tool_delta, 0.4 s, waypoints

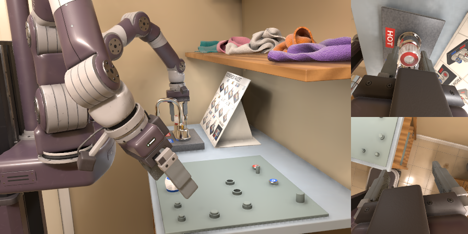R -20 236 580, 47 83 29, 53 -1 -85, 94. L -3 322 1480, 0 100 0, 99 0 13, 45. Base. Camera 423, -1 21 98, 100 6 0

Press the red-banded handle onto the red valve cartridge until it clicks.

R499500499500500500500 L499499496500500500515
